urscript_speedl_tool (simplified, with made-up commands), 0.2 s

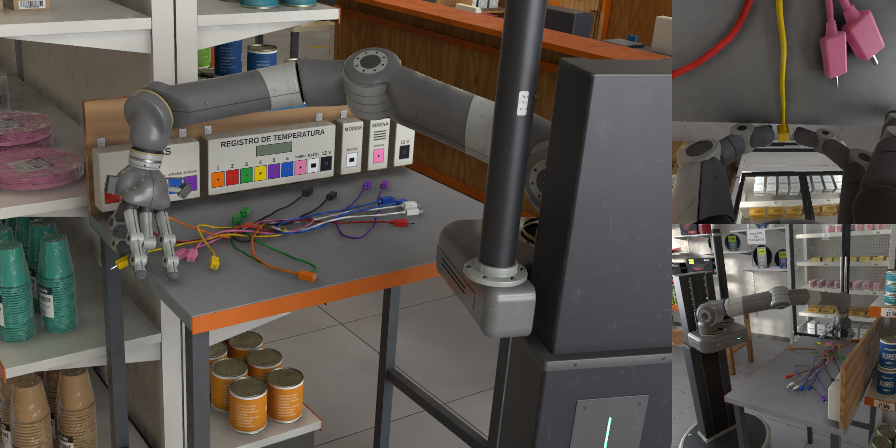R -353 685 1543, -16 97 -19, 56 -7 -83, 22, tips 0 -24 158, 30 125 157, 0 22 160, -30 125 157. Camera 687, 2 36 93, 100 -4 0

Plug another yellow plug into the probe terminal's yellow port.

speedl(in_tool([-0.006, 0.002, 0.016, 0.00, 0.00, 0.00]), a=5)
rq_move(217)
set_thumb([0.000, 0.000, 0.000])
set_index([0.000, 0.000, 0.000])
set_middle([0.000, 0.000, 0.000])
set_ring([0.000, 0.000, 0.000])
